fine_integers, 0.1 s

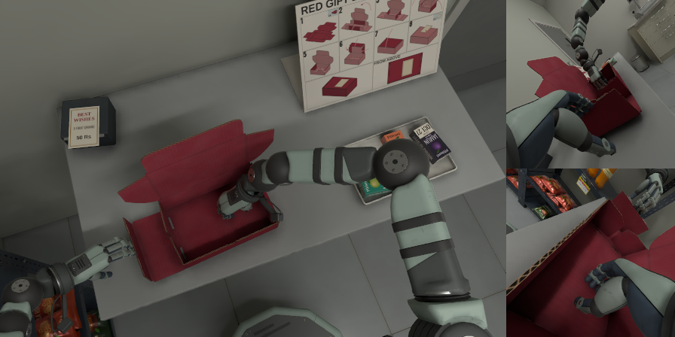R 492 -47 18, -3 -18 -98, 18 97 -19, 28, tips 12 20 104, 18 61 105, 4 60 105, -10 60 102. L 484 252 86, -1 -43 -90, -24 88 -41, 66, tips 12 2 105, 18 -78 106, 3 -77 105, -10 -78 103. Base. Camera 239 54 1038, 31 -17 -93, -44 -90 2
49158,-4704,1833,-2900,-31041,2907,2803,1245,1951,10404,1771,6054,10480,372,5975,10520,-1017,5997,10178,48393,25171,8615,3664,-29832,6681,6633,1232,152,10481,1805,-7751,10571,349,-7729,10532,-1050,-7777,10259,0,0,0

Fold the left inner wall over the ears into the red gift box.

48879,-5052,599,-2867,-30938,3263,3732,1236,1956,10404,1846,7857,10579,396,5966,10609,-1013,5924,10174,48578,22247,7437,2806,-29301,8865,6406,1233,-44,10479,1793,-7791,10569,354,-7755,10532,-1045,-7803,10257,-6,0,-1
